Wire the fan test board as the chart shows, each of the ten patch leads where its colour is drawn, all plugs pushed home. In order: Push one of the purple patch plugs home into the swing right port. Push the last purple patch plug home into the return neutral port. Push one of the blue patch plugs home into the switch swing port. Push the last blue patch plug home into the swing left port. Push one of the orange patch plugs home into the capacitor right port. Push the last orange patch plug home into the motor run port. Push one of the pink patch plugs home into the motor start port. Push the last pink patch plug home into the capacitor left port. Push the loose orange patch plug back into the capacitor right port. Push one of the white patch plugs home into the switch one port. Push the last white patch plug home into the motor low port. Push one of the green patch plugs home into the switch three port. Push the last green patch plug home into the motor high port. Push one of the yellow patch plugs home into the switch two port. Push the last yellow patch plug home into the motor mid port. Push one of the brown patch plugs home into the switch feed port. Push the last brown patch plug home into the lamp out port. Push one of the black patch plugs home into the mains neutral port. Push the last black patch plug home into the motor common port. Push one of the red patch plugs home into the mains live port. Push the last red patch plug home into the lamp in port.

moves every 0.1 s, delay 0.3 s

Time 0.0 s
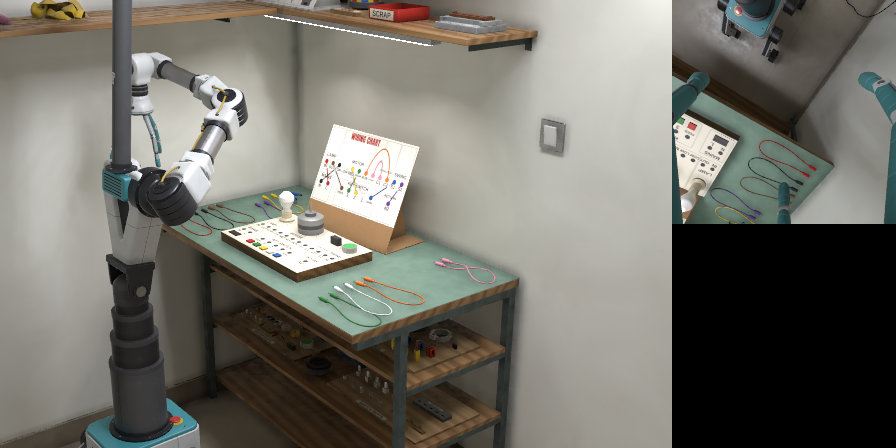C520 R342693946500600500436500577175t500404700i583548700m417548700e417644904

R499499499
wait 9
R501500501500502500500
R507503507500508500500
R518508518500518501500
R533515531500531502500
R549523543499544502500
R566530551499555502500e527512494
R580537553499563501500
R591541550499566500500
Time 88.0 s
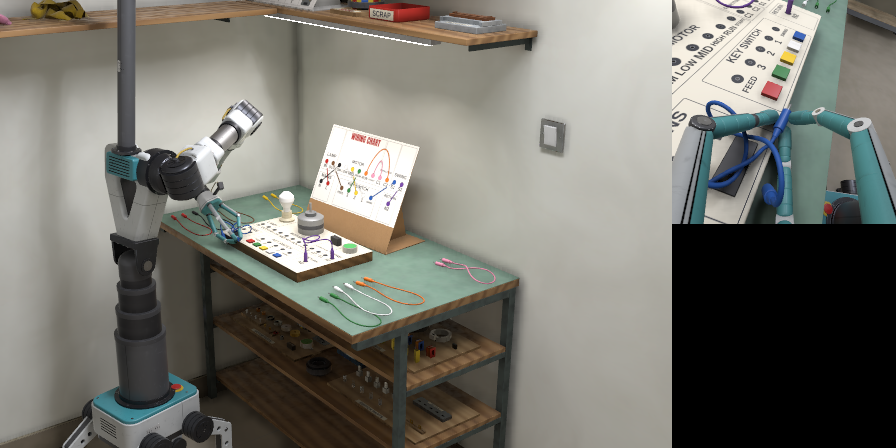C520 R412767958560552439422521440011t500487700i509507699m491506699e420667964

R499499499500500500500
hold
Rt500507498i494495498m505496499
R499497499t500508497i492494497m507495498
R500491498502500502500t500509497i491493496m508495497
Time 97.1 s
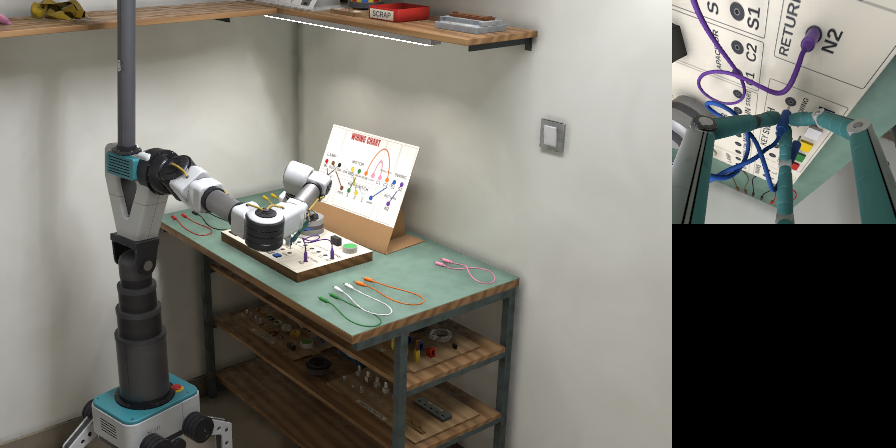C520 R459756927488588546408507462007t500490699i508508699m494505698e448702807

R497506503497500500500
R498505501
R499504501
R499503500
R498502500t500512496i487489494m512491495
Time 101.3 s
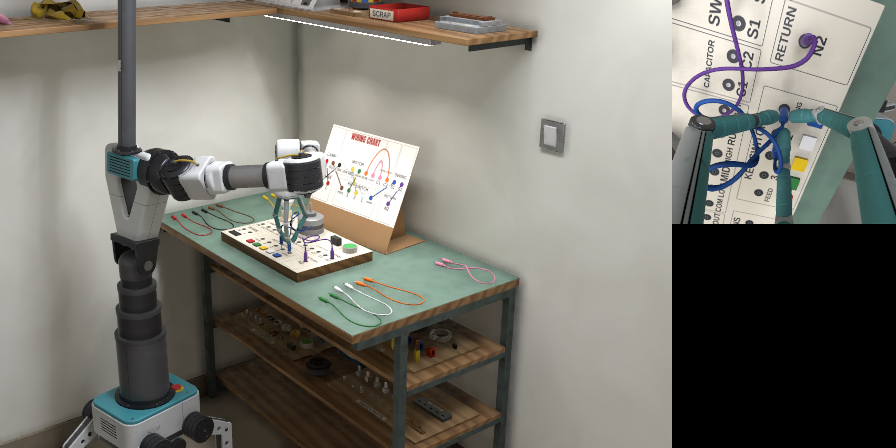C520 R458756929500600500408500460011t500488700i510506700m489506700e473675842

Rt500503499i496498499m504497498
Rt500508497i490494496m511493496
Rt500508497
R499501500
R499504500m510494496
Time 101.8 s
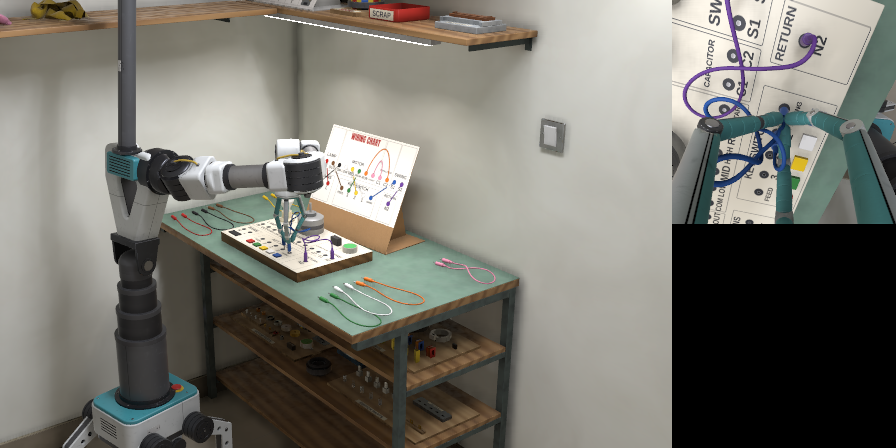C520 R458756929500600500408500460003t500492700i506504701m492505700e472675842

R499507500
R499511500t500509497i490494496m511493496
R499514499i489494495m512493495
R500516499t500510496i488493495m513492494
R500517499
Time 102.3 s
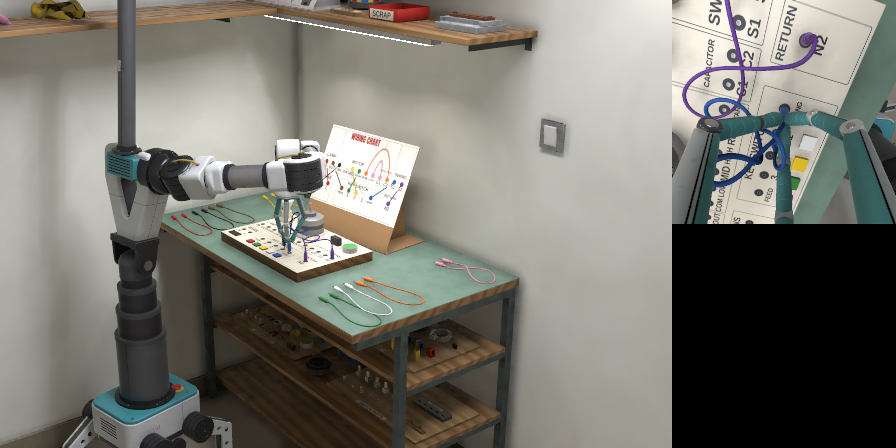C520 R458757929500600500408500460002t500493700i506503700m493504700e473675842

R500515500m513492495
R499514500
hold
hold
hold
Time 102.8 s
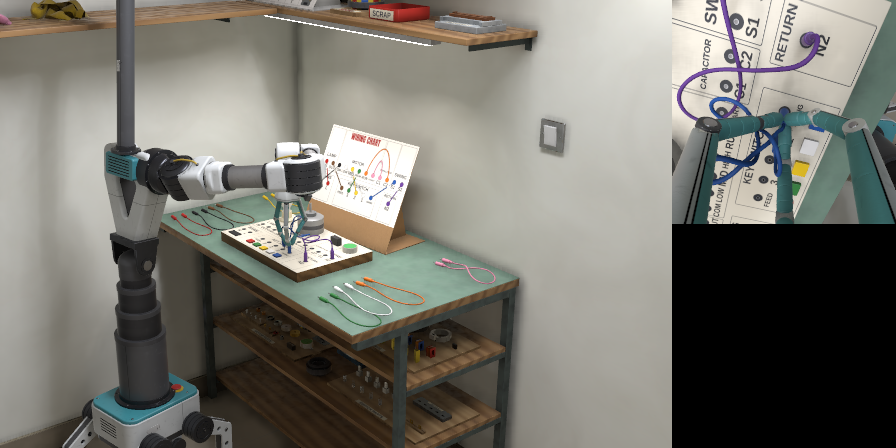C520 R458759929500600500408500460001t500493699i506503698m494505699e473676843

R500510499
R500507499t500510497i488493497m511492496
R500502500t500504498i494497498m506495497
R499497500t500494500i504503501m495501500
R499492500t500487500i511507501m488505500
R499487500t500486501i513507501m487506501
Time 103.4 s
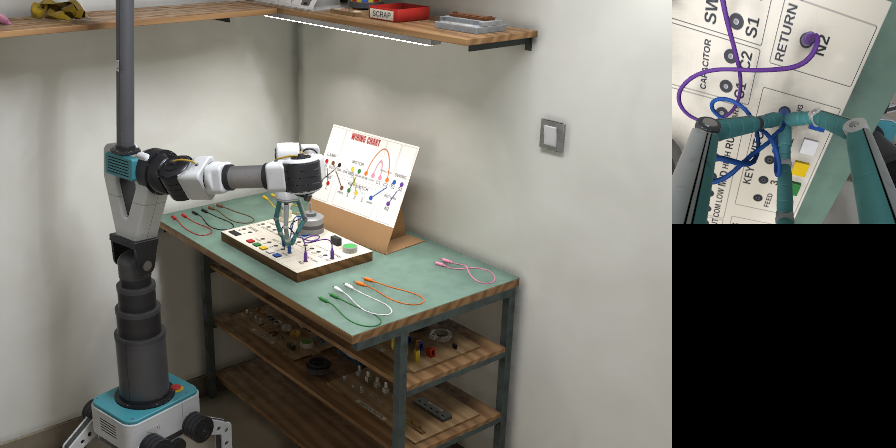C520 R458759929500600500408500460002t500493699i506503698m494505699e473676843

R498478500t500492501i509505501
R497471500t500501500i499499500m501500500
R498463500t500507498i491495498m508495498
R498458500t500510497i487492496m513492496
R498460500
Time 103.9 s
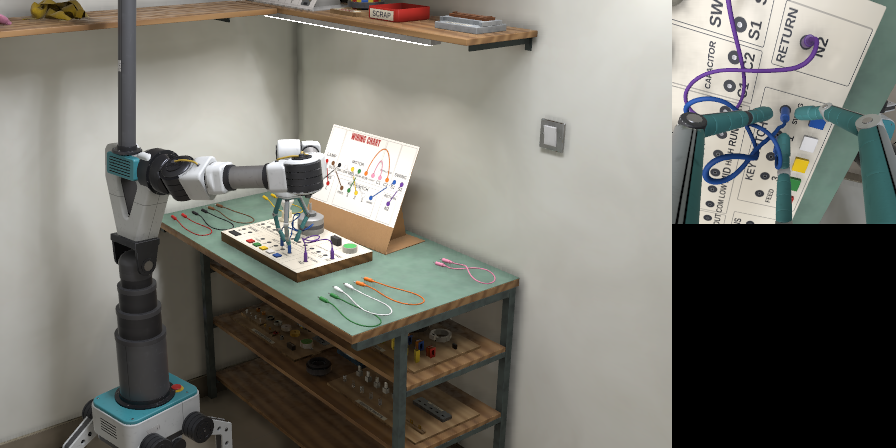C520 R459756929500600500408500460030t500478700i519511699m482511699e472675842

R498467500t500505499i494497498m506496498
R498479500t500502501i499500501m501500501
Rt500500501i501501502m499501502
Ri502501502m498501502
hold
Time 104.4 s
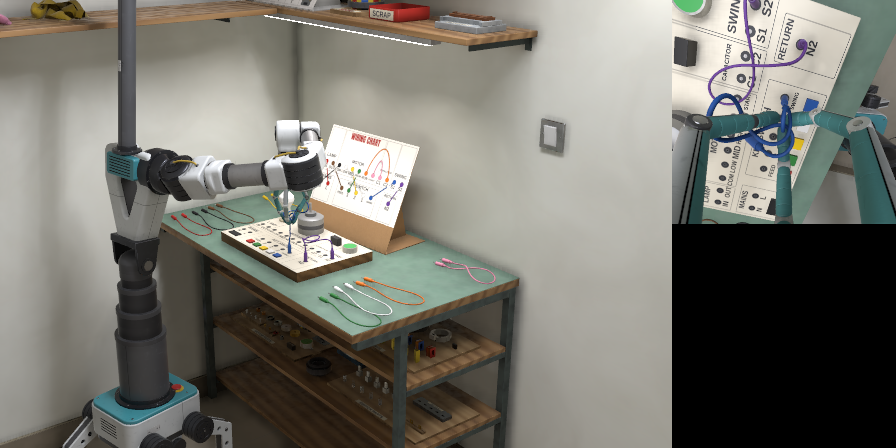C520 R458740929500600500408500460004t500488697i506503696m494503696e472672842

Rt500500501
Ri501500501
Rm499501500
Rt500501500m499500501
R499500500
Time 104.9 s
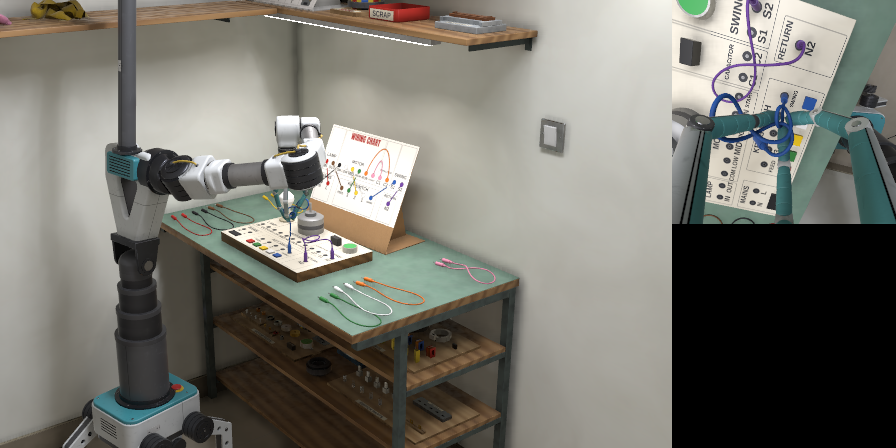C520 R458738929500600500408500460007t500488699i508505698m492505698e472671842

R499502500t500492501i508505501m492504502
R499505500t500476501i523513501m478513501
R498507500t500467500i531518500m470518500
R498508500t500475499i524514499m476514499
R498509500
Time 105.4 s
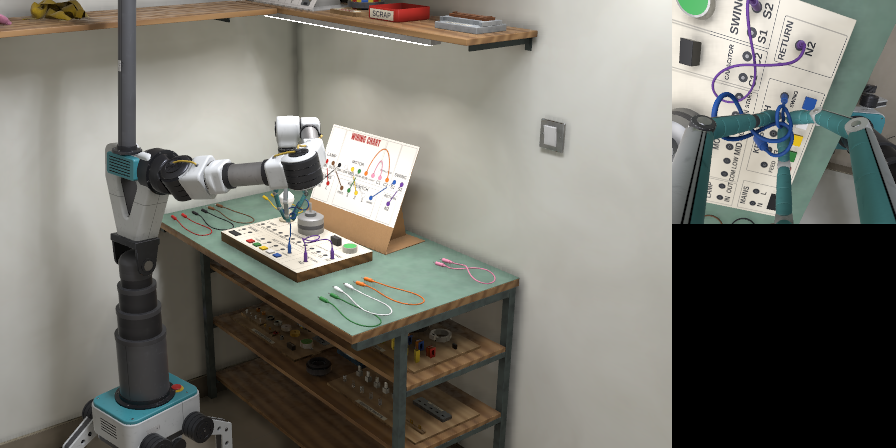C520 R458738929500600500408500460013t500486700i510506699m489506700e472671842

R499509500
R499509500
R499508500
R498508500
R498507500
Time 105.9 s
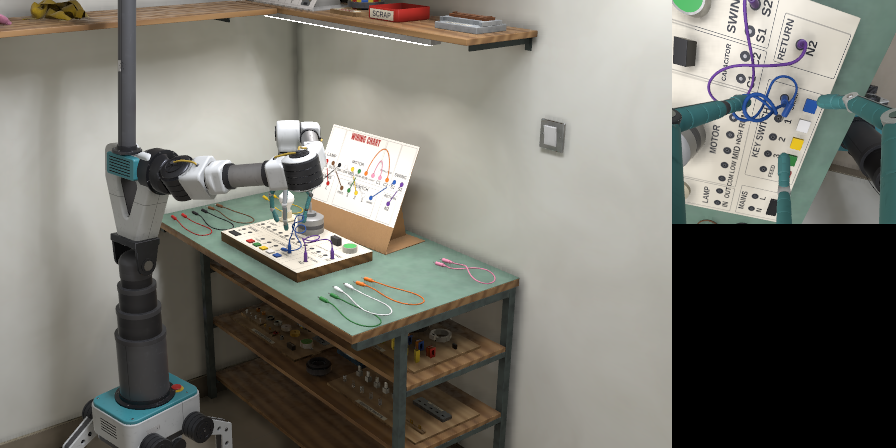C520 R458742929500600500408500460084t500452699i542524699m458524700e472673842

R498505500
hold
hold
hold
R502498502
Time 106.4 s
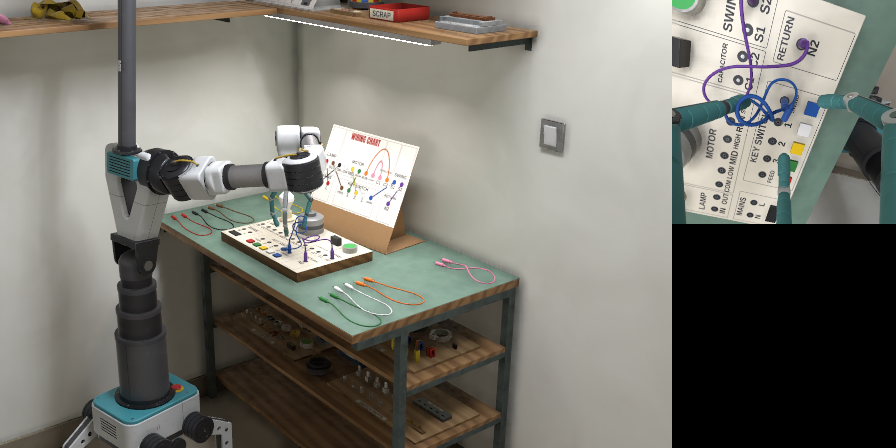C520 R458746929500600500408500460084t500452699i542524699m458524700e472674842

R505495505
R508487508e500492505
R509478510
R506466510
R502458508
R499460505
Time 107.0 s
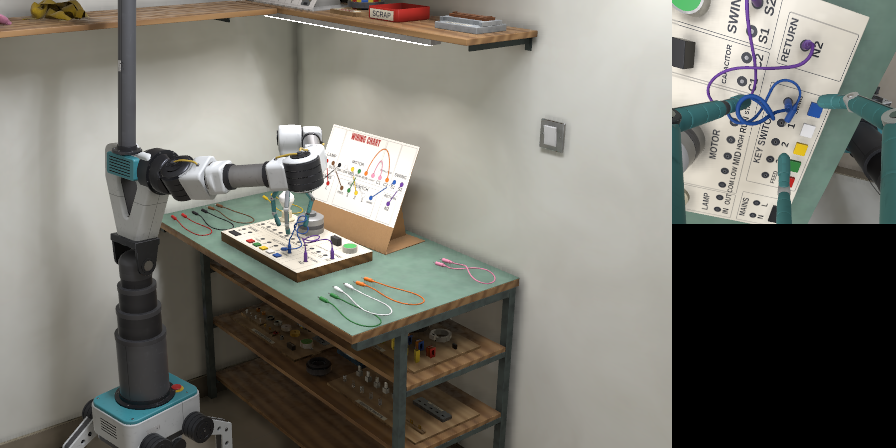C520 R461744931500600500408500460084t500452699i542524699m458524700e472671844

R498467503
R498481501
hold
R498497500
hold
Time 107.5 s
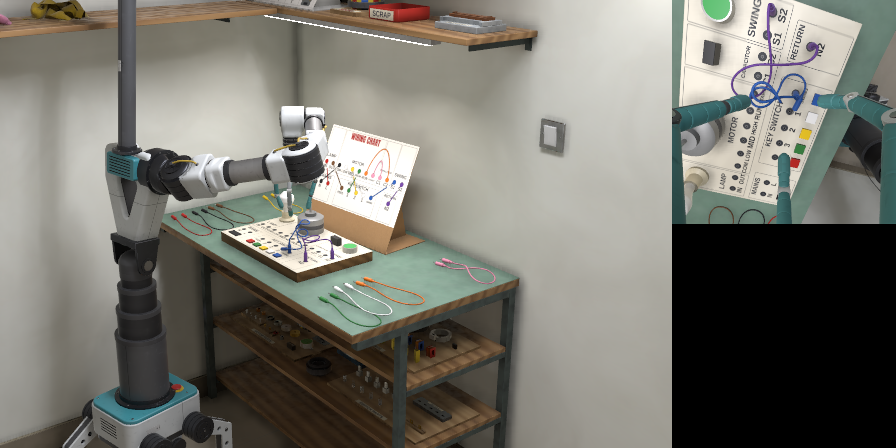C520 R462730934500600500408500460084t500452699i542524699m458524700e472667846

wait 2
B500500499
B500497491
B499493476
B499487458
B498483444
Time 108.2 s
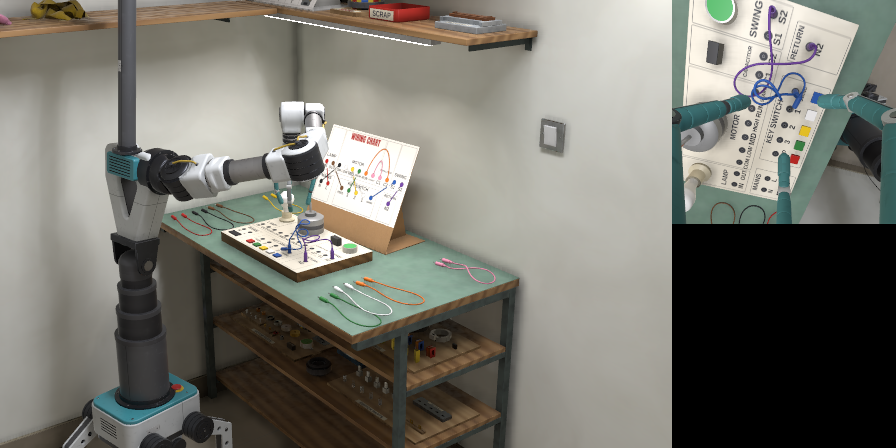C520 R462728934500600500408500460084t500452699i542524699m458524700e472666846

B498480434
B498479430
B498480432
B498482439
B498486450
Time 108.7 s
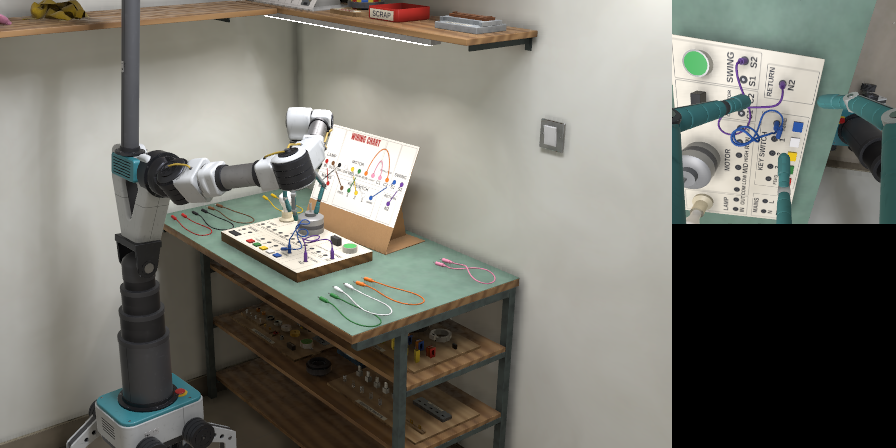C520 R470728909500600500403500475084t500452699i542524699m458524700e466667821

B499491466
B499496484
hold
hold
hold
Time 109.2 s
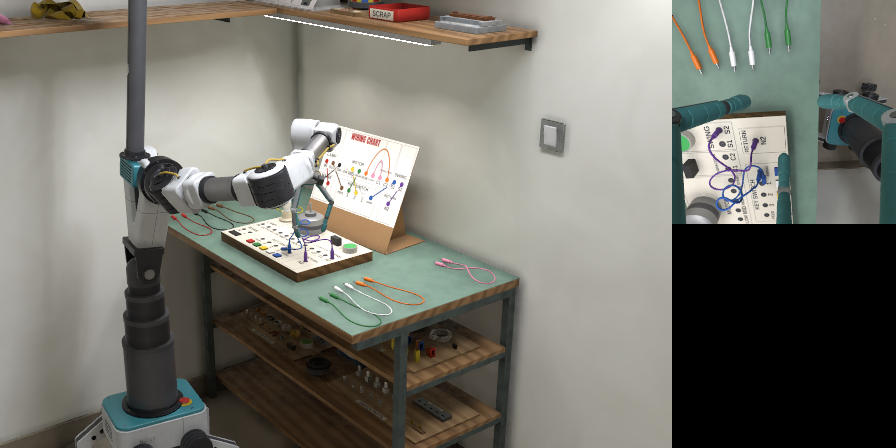C520 R474728876500600501400500495084t500452699i542524699m458524700e454666791

hold
hold
hold
hold
hold
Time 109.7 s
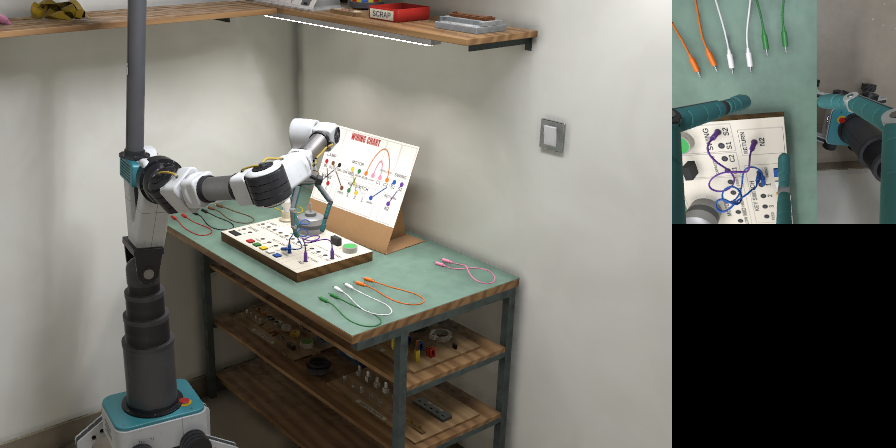C520 R473728876500600500400500495084t500452699i542524699m458524700e453666791

hold
R496499505499494500500t500502500i498499500m502499500
R494499511499487500500t500508500i493496500m507496500
R490499522498476499500t500512500i490494500m510494500
R487498531497466499500t500512500i490494500m510494500
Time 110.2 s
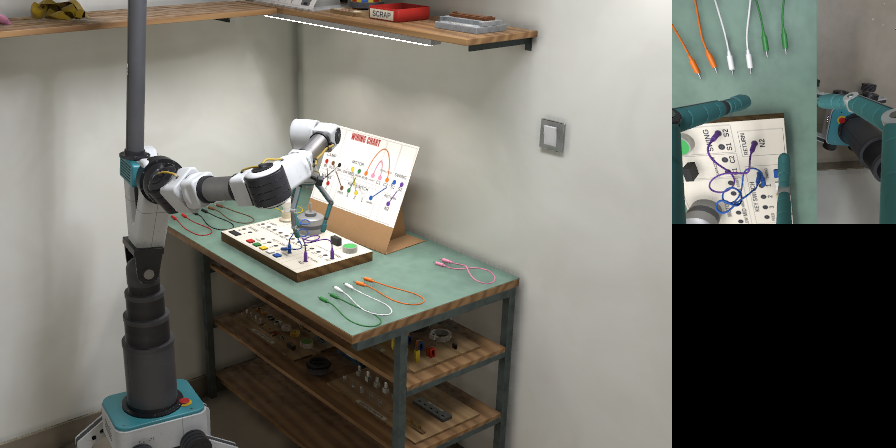C520 R474728875500600500400500495084t500452699i542524699m458524700e453666790

R484498537497458499500t500512500i490494500m510494500
R482499541496454499500t500512500i490494500m510494500e519484538
R482499542496452500500t500512500i490494500m511494500e518484540
R482499542495452500500t500511500i490494500m511494500e518486543
R482498542495452501500t500505500i496498500m505497500e517489545
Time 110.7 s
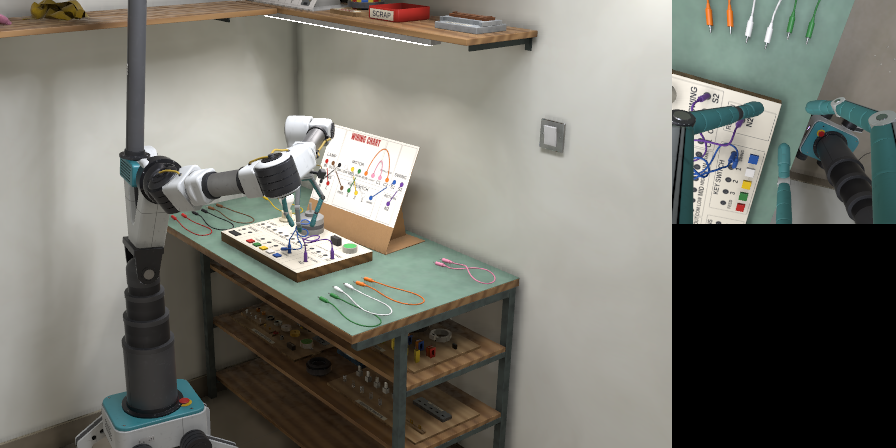C520 R470728886502600497411500453050t500470700i528516699m472516700e458663799

R482498541495452502500t500503500i496498500m504497500e515491545
R481498541495452502500t500504499i496498499m504497499e513492546
R482499541495452503500t500506498i493496498m507496498e512496547
R482499542494452503500t500501500i499500500m501500500e510495549
R482500542494452504500t500497501i501501501m498501501
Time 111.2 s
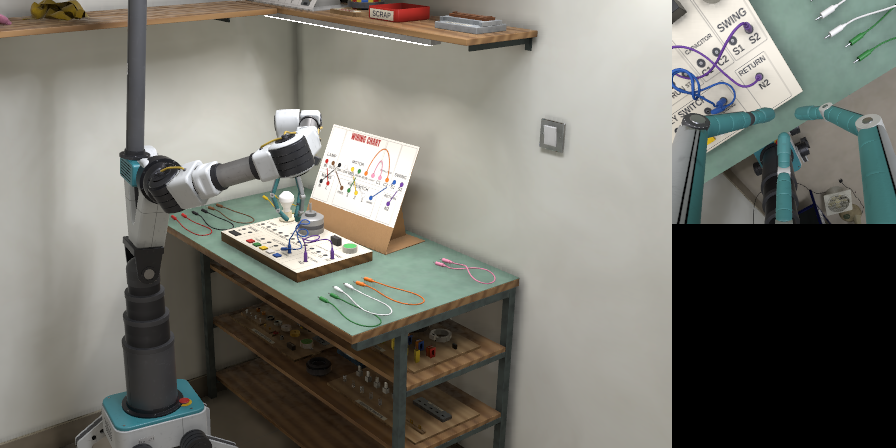C520 R462728903505599491464493407025t500482700i517510699m484509700e466655820

R481499542494451504500m497502501
R482499541493452504500
R482499541493452505500
R482500540493454505500e499501549
R485505535494459505500
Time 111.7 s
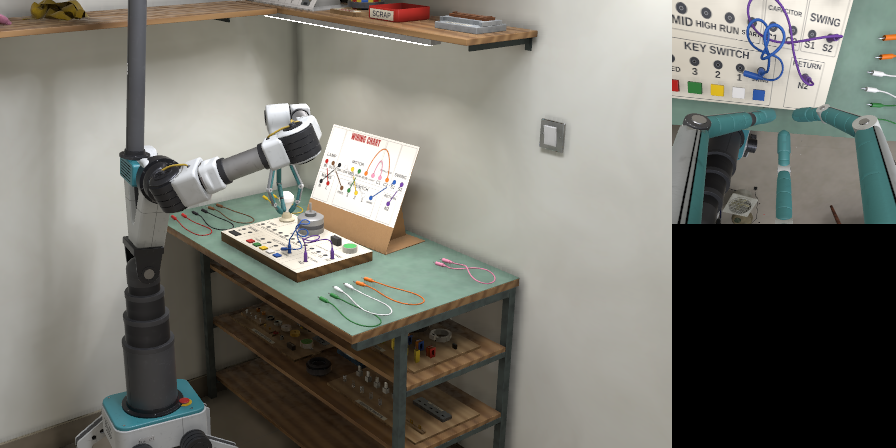C520 R455728921508599486535484408021t500483699i515509699m485508699e470653843

R488513527495466504500
R494524515496477503500
R498534504498486501500
R502539496
R503539493
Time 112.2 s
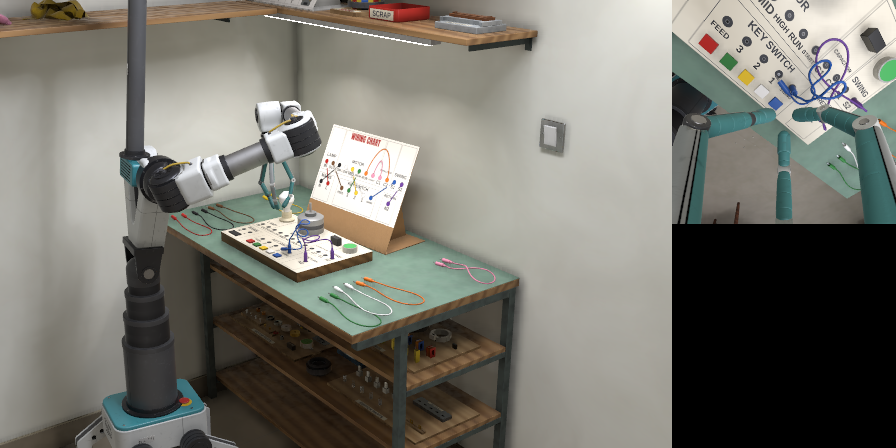C520 R449730936510598482582481447022t500483699i515509699m485509699e470654863

R502532494
R501523496
R500513498
hold
hold
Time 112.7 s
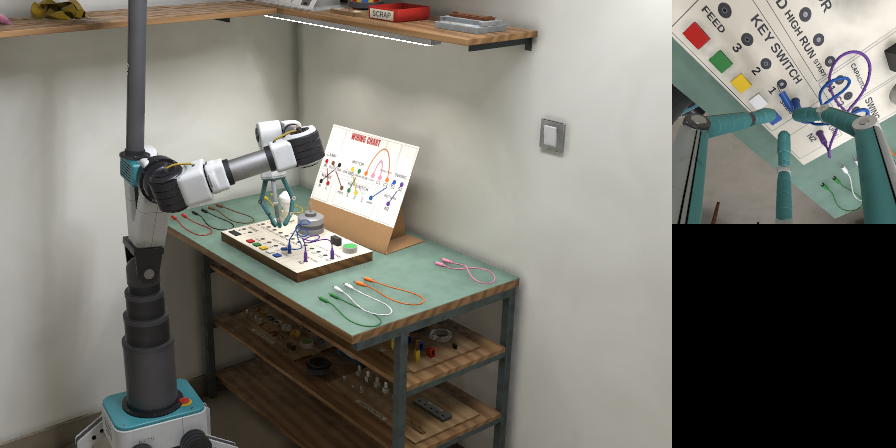C520 R451746934511598482587481454022t500483699i515509699m485509699e473663865

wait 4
R499499500
hold
hold
R499506498
R500514497500499501500
R502525495
R503532494e504515495
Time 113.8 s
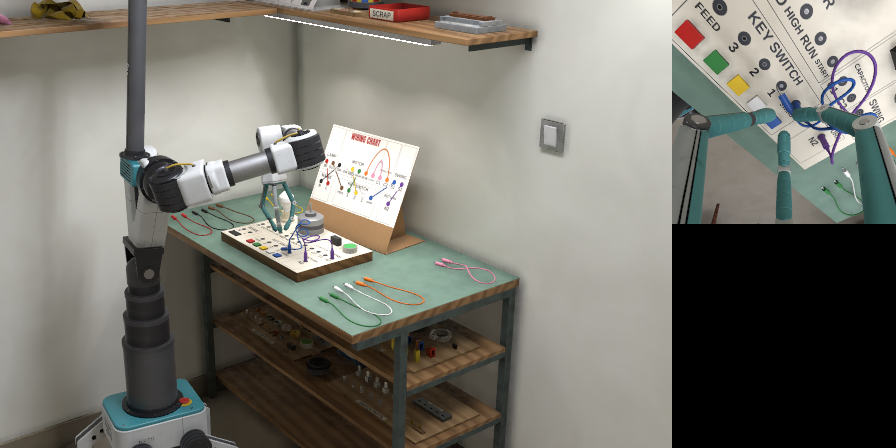C520 R451748934511598482587481454022t500483699i515509699m485509699e473664865

R503533494500499500500
R502528494
R501519496
R500511498
hold
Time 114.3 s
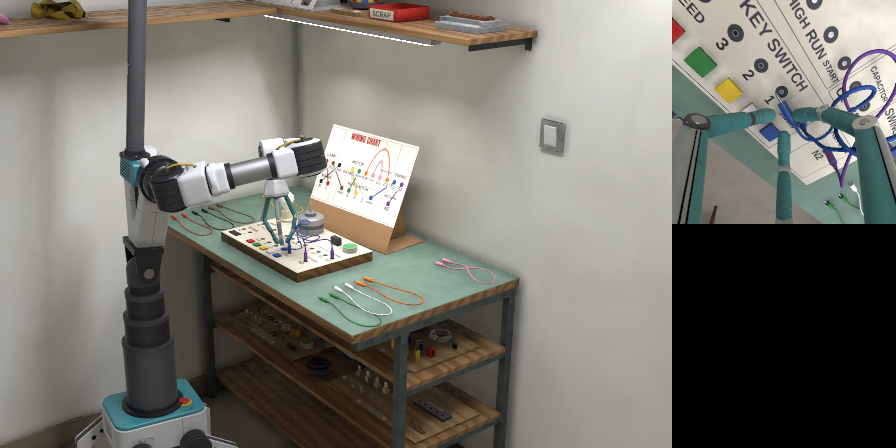C520 R452761931511598482587482455022t500483699i515509699m485509699e475670863

hold
R499499500
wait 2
Rt500505500i496497500m504498500
hold
Rt500505500i496497500m504498500
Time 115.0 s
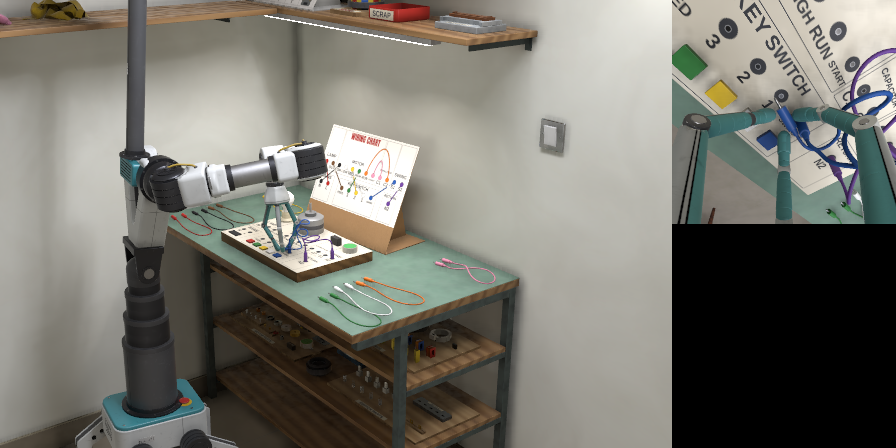C520 R453764931511598482587482455022t500483699i515509699m485509699e475672863

Rt500502499i497498499m503498499
Rt500505498i492495497m507496497
hold
Ri492496497
Rt500503499m506498498
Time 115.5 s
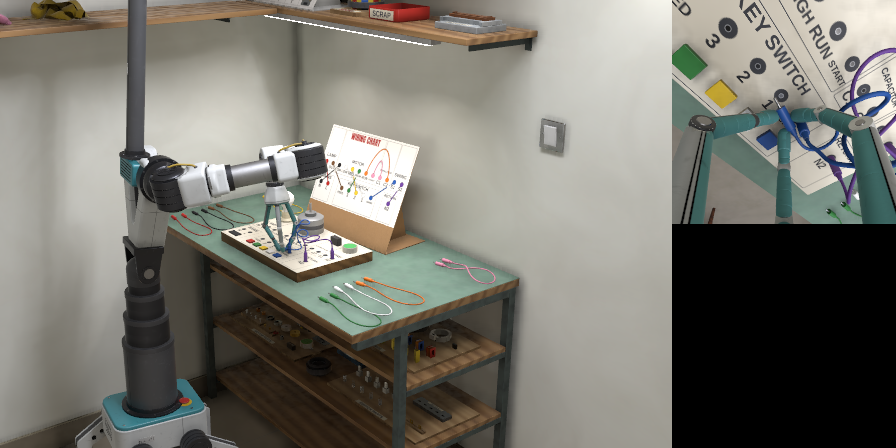C520 R453764930511598482587482455016t500487700i513508700m488507700e475672863

Rt500502499i494497497m504501499
Ri495497498
Rt500501500m504502500
Ri493496498
R499498500t500503499i490494496m506499498
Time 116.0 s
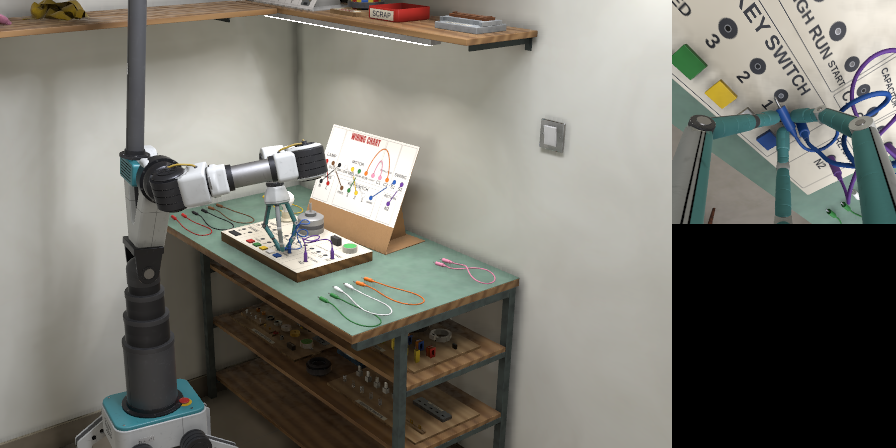C520 R453764930511598482587482455013t500488699i513507699m489505699e475672863

R499497500t500505498i491495497m506496497
R496493498
R493489495502499500500m506498498
R487485489504498500500i491494496m505501499
R480485481506497500500m505502499
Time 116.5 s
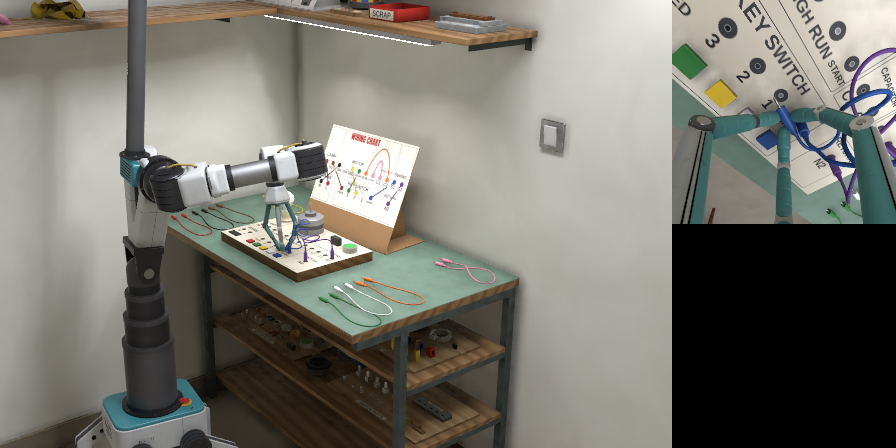C520 R453764930511598482587482455012t500489698i513507699m490505698e475672863

R477487474508497500500i491493496
R478491470508497500500i491493497
R487495467509497501500
R499499466509496501500
R510502465509496500500i491495497m504498499
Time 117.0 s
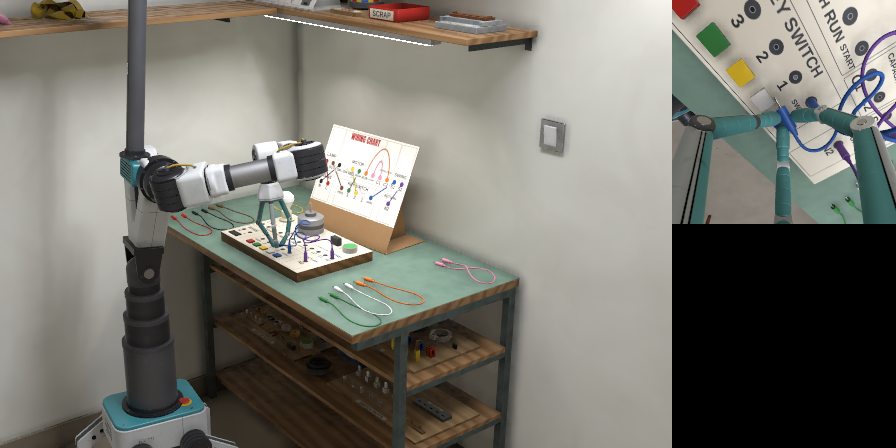C520 R447759924512599490589485457010t500490698i513507699m491504698e475669850

R517504466508496500500e488511429
R518504471507497500500
R515502478505498500500
R509501486
R503500494501499500500
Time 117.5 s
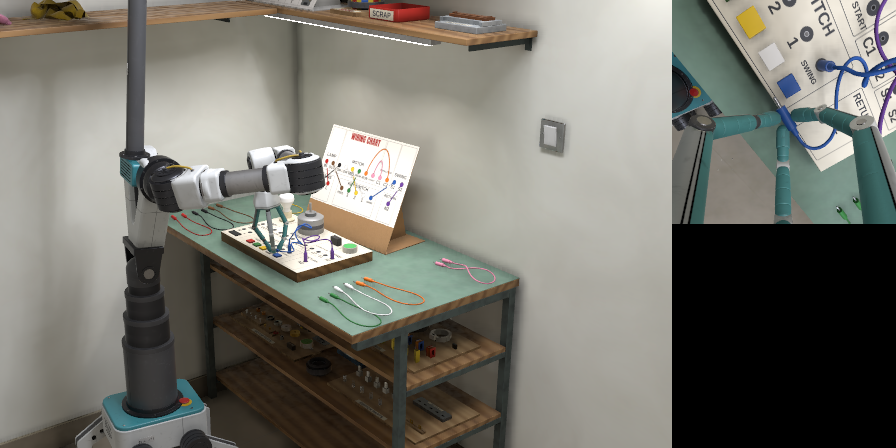C520 R448759911511599503591491460010t500490698i513507699m491503698e473672829

hold
hold
hold
R499504499504500502500t500502499i492495497m504500499
R499509498508500504500t500501500i494496498m502501500
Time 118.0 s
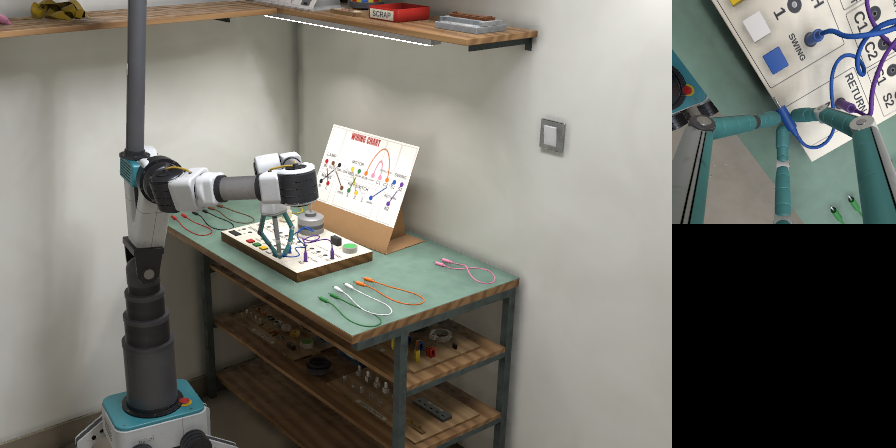C520 R452760905511599508592493462010t500490698i513507699m491503698e470675816

R499514496512500506500i494497498m501502500
R499514495513499507500t500501500m501501500
R500512496513499509500t500501500
R501508496514498510500i495497499m501501500
R502505496518497512500t500500501i496498499
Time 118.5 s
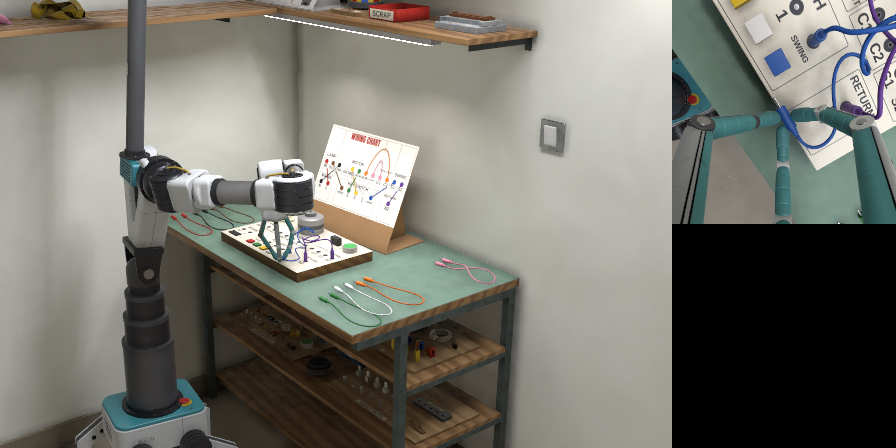C520 R452763905506598517592501461011t500489698i513507699m491504698e467678809

R503503495522496514500m500502500
R503504494524495515500i497498499
R504504495525495516500t500500499m500502500
R503505495525494516500m500501500
R504505496525495516500
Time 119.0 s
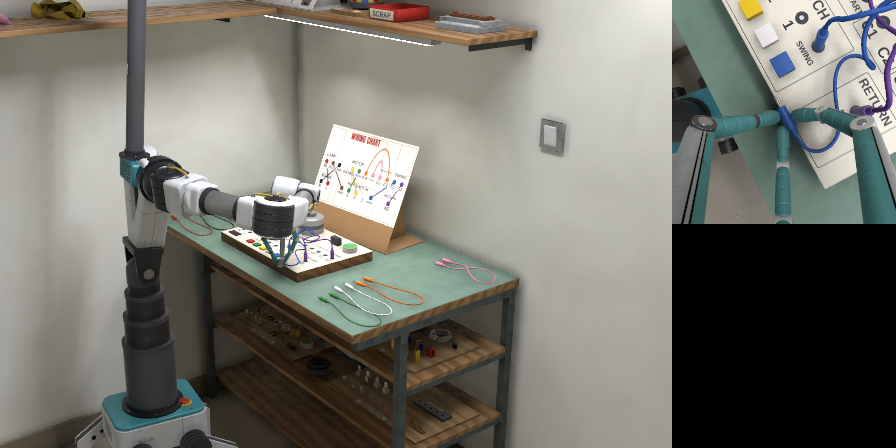C520 R452766905488590541591527469012t500488699i513508699m490504698e456688790

R504506496524495515500
R504506497524495515500i497499499
R503505498520496512500t500501500i498499500
R502504499516497509500
R501502500510498505500
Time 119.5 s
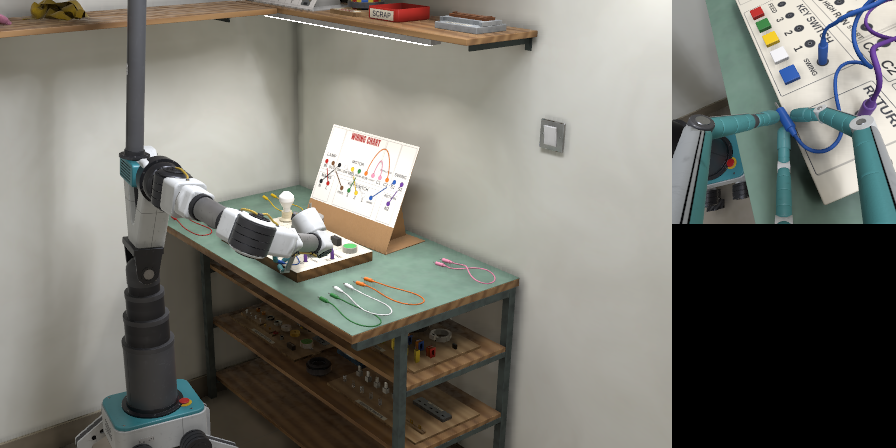C520 R452766904464565567583555491013t500488699i513507699m490505698e443695777

hold
hold
hold
hold
R498497501t500506498i494497498m504498499
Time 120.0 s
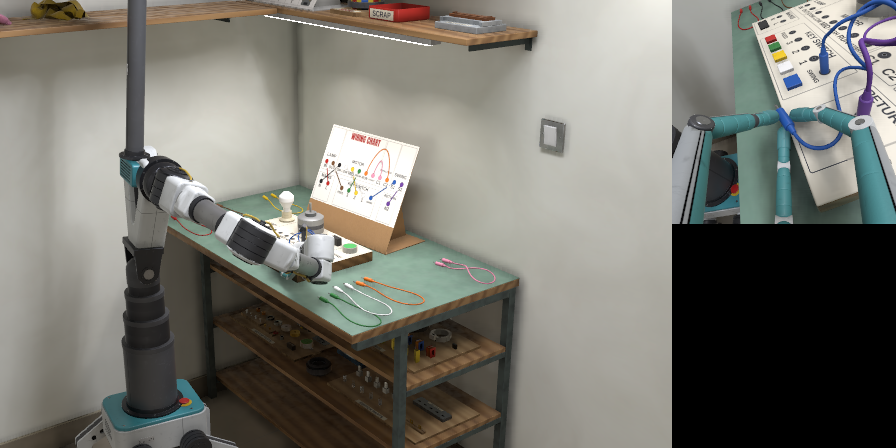C520 R453767904455547576577564505013t500487699i513506700m490505698e443699777

R498494501499500499500t500507498i492496497m506497498
R499486501496501497500i492495497m506497498
R500477503493501493500t500507498i491493497m506496498
R502465506487501488500t500508497i489491495m508495497
R504455509482501483500t500509496i487490494m510494496
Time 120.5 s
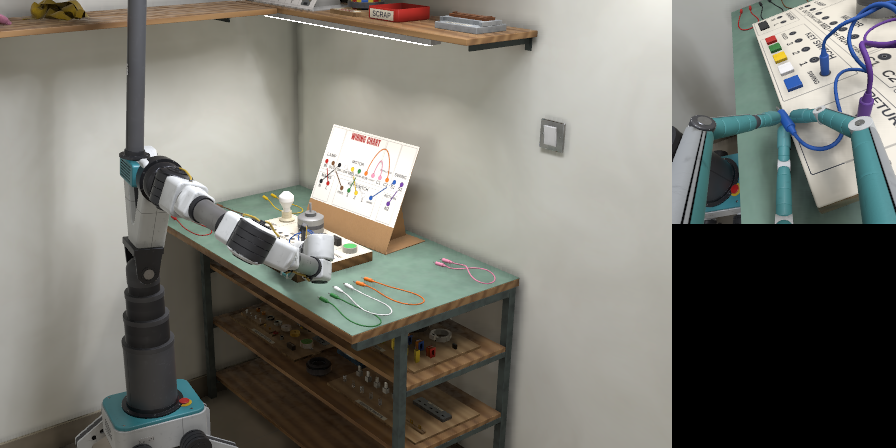C520 R453766904456548576577564505009t500490698i512507699m492504698e443699777

R509447513476502477500t500511496i485489493m511494495e518474514
R514445517471503472500t500512495i483488492m513493494
R522450523467504468500t500514495i481487491m515492493
R530457529465505466500
R537471534466505466500
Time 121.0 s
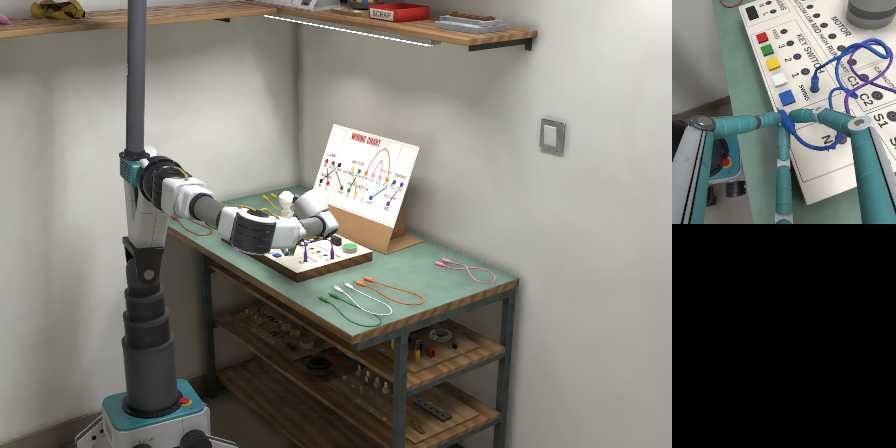C520 R455752907470572563589545491007t500491698i511506699m493503697e444693777

R542481538466505466500m514492494e548440606
R543494539467504467500
R541505537469504469500
R534518531473503473500
R526529524478503478500t500513496i479489491m515492493
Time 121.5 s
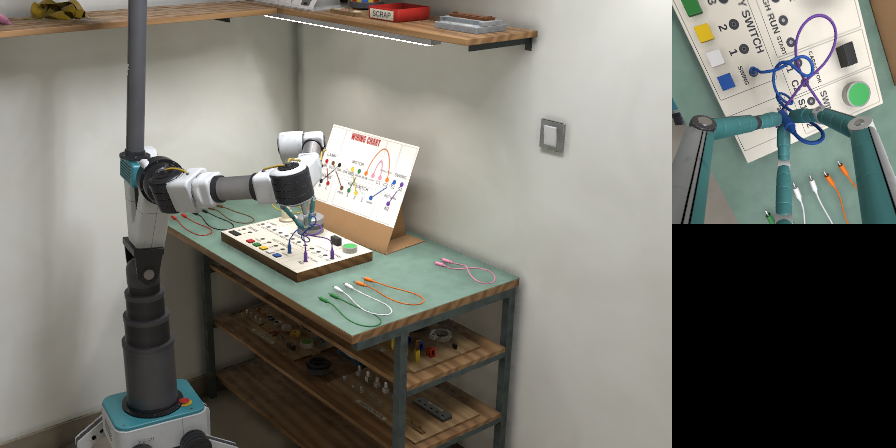C520 R473740917516597520597489477006t500491697i511506699m494503697e467672810

R517537516484502484500
R510539509490501490500
R504533503495500495500
R500525501
R499514500
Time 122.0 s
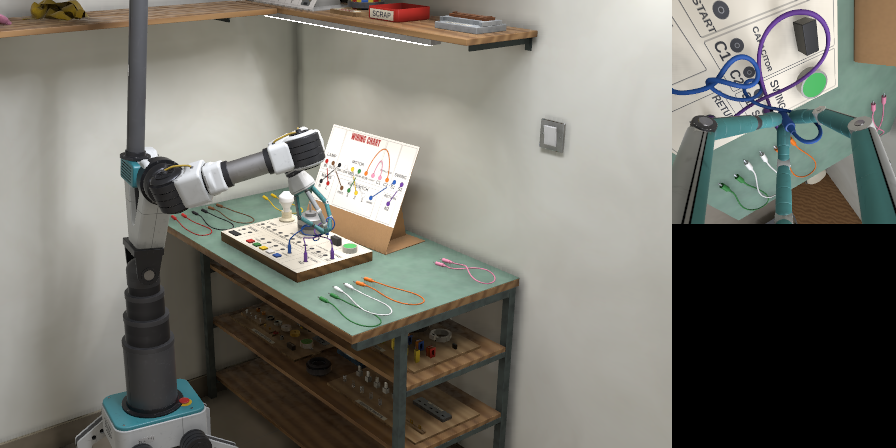C520 R488749926548586485585450484006t500491698i511507699m494503697e473661852

hold
R498501500
hold
hold
hold
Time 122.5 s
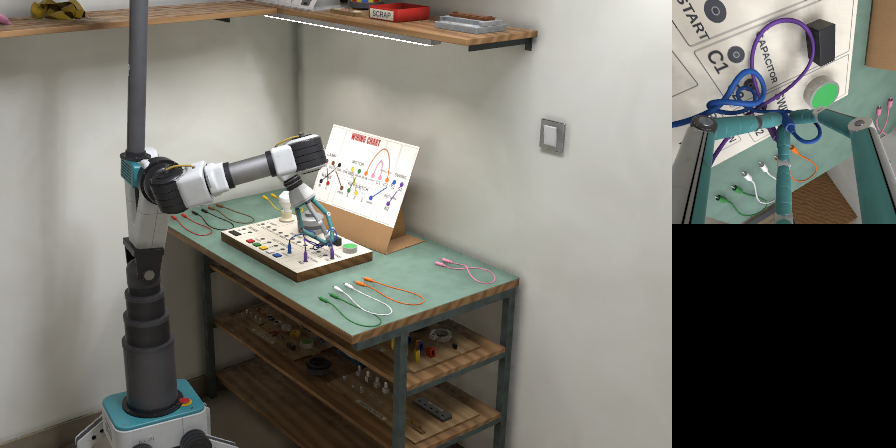C520 R489757926550585483584447485006t500491698i511507699m494503697e474665858

R499500500502500503500
R499502499505500506500
R498503496507500510500
R495504493508500511500
R493503492
R492503493503500504500
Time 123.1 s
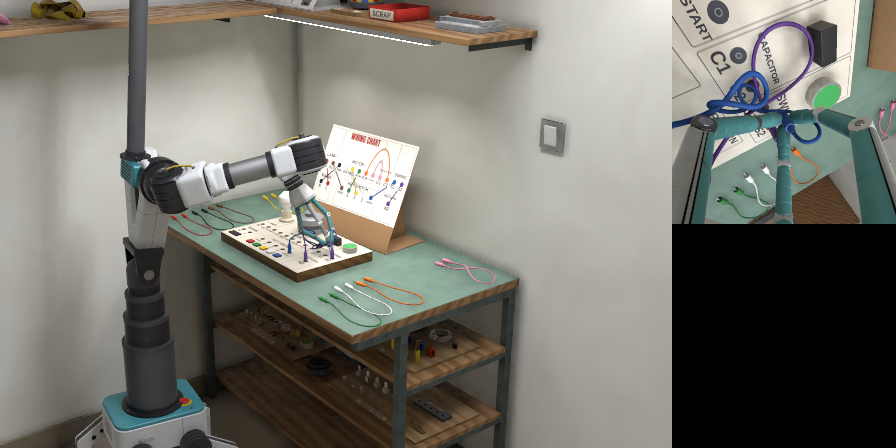C520 R489758926548586485585450484006t500491698i511507699m494503697e475666856

R494504496
R497506498
R498506499
R499504500
R499502500
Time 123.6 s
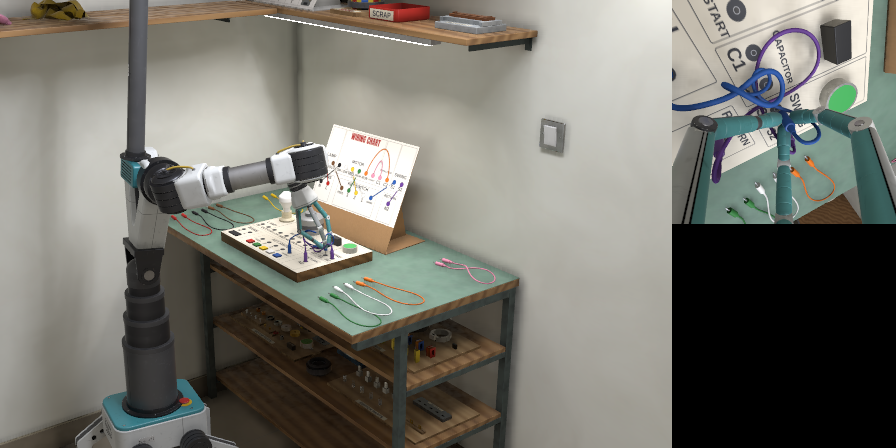C520 R486760924539592491590460481006t500491698i511507699m494503697e475669847

hold
hold
R499502500500500501500
R500503500501500503500
R501503500502500508500
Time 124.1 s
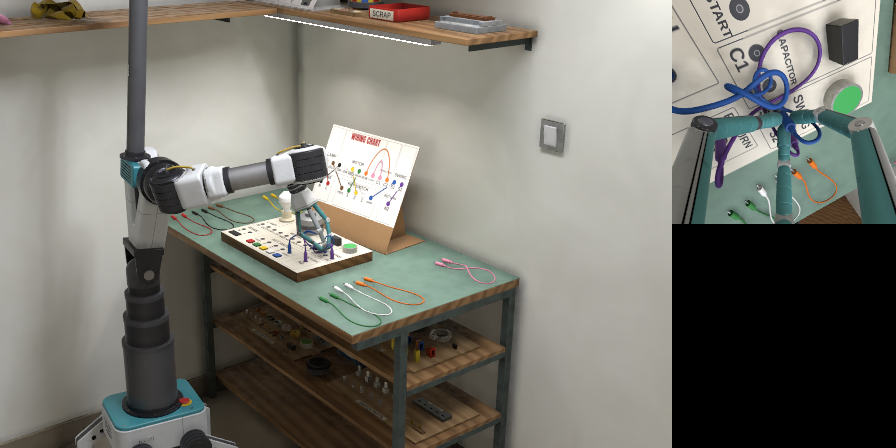C520 R486762924539592491590460481006t500492698i511507699m494504697e475670847

R503503499503500512500
R503502499503500513500
R502502499503500511500
R500502500502500508500
hold
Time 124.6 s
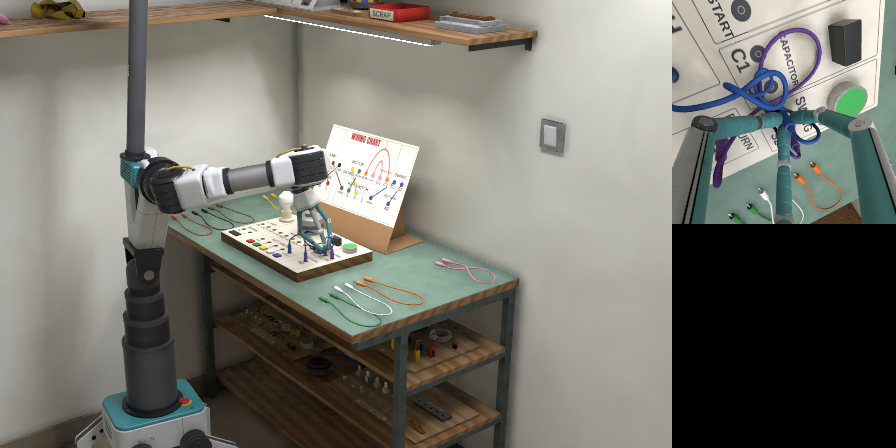C520 R486762924532594493592467481006t500492698i510508699m494503697e476671844

R499502500
hold
hold
R499501500t500511496i483487493m514494495
R499499500500500501500t500504498i491491496m506498498
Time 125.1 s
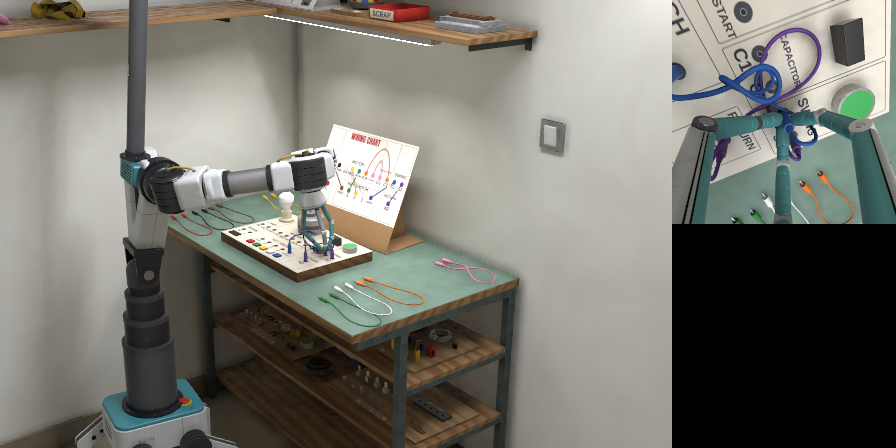C520 R486763924522597495595478480006t500492698i509509699m493502697e476674840

R501493500501500507500t500496501i500496500m498503502
R503487500503500513500t500494502i503498501m495505503
R505482501504500517500t500495502i503499501m494506503
R506481501505500516500t500497501m495506502
R504486501503500511500t500499500m495506501
Rm496506501
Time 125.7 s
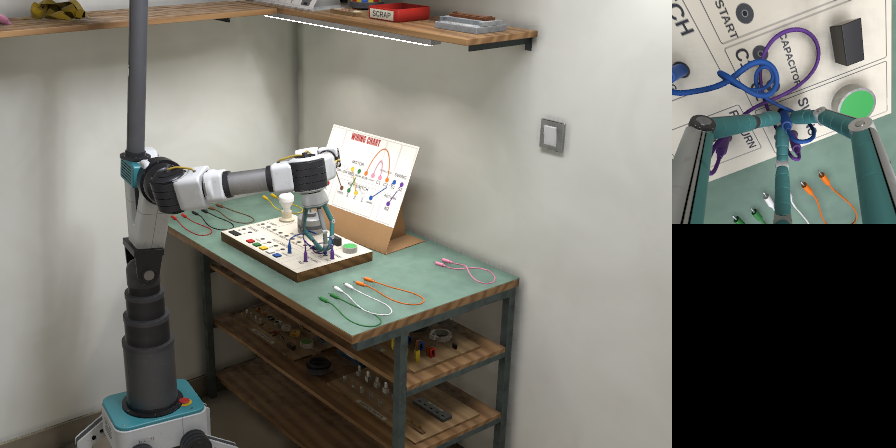C520 R487761924515599496597484479011t500488699i511507699m491503698e476674839

Rm497506501
Rt500503500i497498500m502502501
Rt500505500i495497500m505499500
Rt500505500i495497500m505498500
Rt500505500i495497500m505498500
